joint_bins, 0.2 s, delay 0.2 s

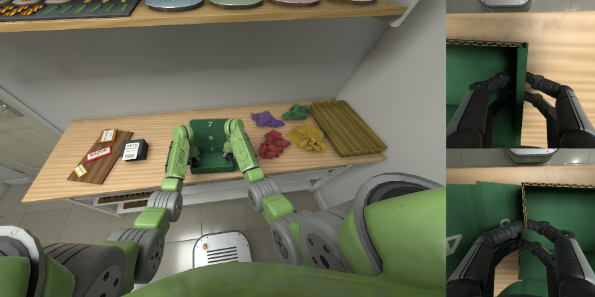R joints -10 8 33 58 137 124 57, 547 -118 907, 0 0 -100, 0 100 0, 0, tips 18 2 142, 18 15 143, -18 6 142, -18 -8 142. L joints -10 15 22 63 137 123 55, 553 112 895, 0 0 -100, 5 100 0, 3, tips 18 10 143, 18 -10 142, -18 -10 143, -18 9 142. Torso joints 824. Base. Camera 105 -9 1659, 56 -7 -83, -13 -99 0

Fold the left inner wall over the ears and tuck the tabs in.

128 128 128 128 128 128 128 0 128 128 128 128 128 128 128 128 128 128 128 128 128 128 129 128 127 130 127 0 128 126 127 128 130 126 128 130 127 128 126 126 128 128 128 128
